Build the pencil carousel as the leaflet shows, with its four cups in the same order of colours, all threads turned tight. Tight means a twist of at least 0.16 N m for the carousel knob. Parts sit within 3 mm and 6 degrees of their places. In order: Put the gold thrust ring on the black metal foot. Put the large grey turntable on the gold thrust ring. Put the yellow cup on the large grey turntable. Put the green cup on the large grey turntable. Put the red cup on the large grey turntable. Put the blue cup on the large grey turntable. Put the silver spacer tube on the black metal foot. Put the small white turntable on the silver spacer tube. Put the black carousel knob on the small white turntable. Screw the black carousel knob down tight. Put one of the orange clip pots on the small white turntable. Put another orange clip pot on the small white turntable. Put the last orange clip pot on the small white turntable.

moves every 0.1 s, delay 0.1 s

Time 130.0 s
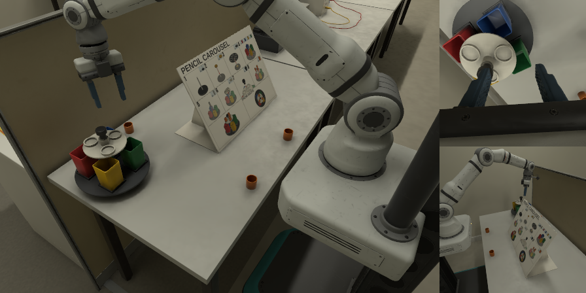C542 R424620431509599487581501558058e506537415

R502503507499481499500
R502502507499481498500
R502503507499480498500
R502503507499480498500
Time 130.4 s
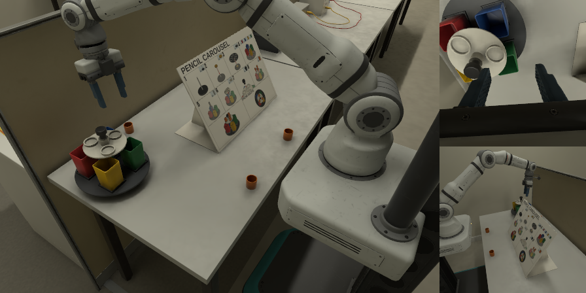C542 R425621434514598488562500578058e504540416

R502503507499481498500
R501503507499481498500
R502504507499480498500
R501504506499480499500
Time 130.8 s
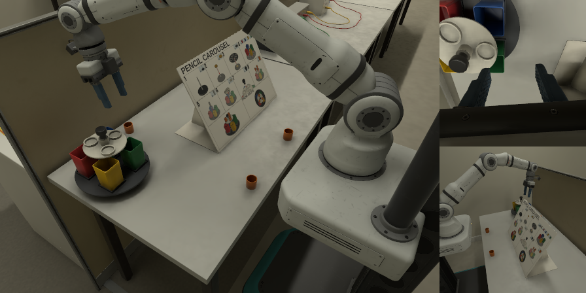C542 R425622437520598492538500592058e502544417

R502504506500480498500
R501504506500481498500
R501504507500481498500
R501504507500481498500
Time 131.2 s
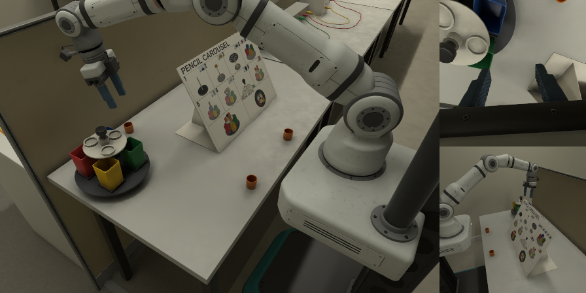C542 R426624440524597498508500600058e500547417

R501505507500480498500
R500506507500480498500
R500506508500480498500
R500506507501481498500
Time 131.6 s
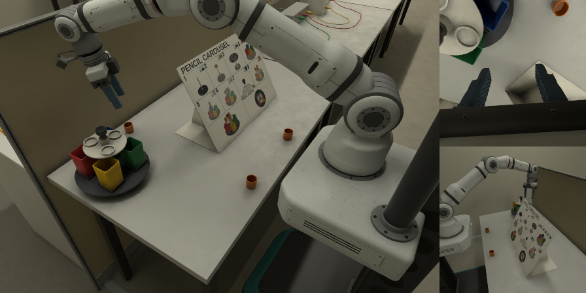C542 R426626442526596504483501599058e499549417

R500507507501481499500
R500507508501480499500
R499507509501480498500
R498508509501480498500
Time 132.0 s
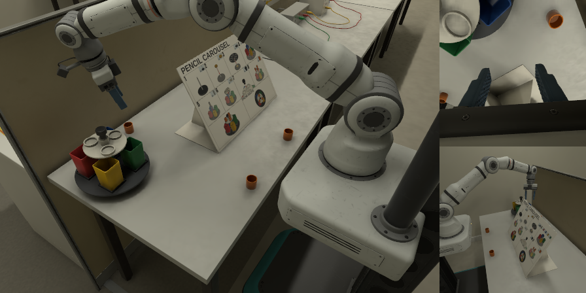C542 R426629446526596512457500590058e498549416

R498509508501482498500
R500506505501488499500
hold
hold
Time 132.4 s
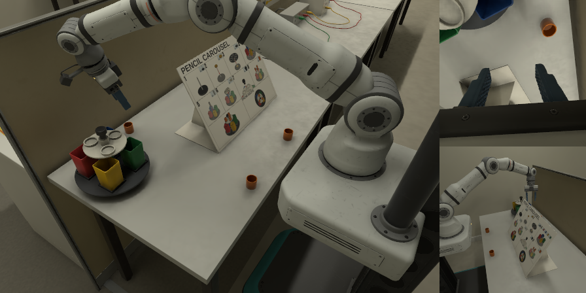C542 R426632448525595519439500579058e498550416

hold
R499504504500493500500
R498508508501485499500
R497512511501481499500
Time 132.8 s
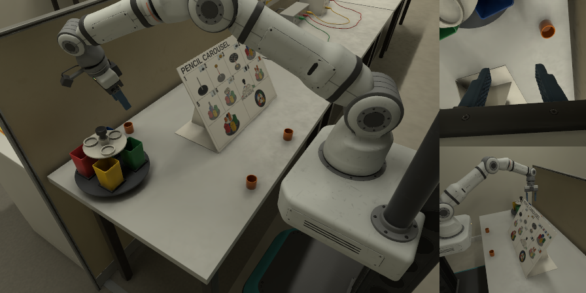C542 R425633449524595521434500575058e498550416

R496512511502480499500
R497513512502480499500
R496514511502480499500
R496515512502480499500
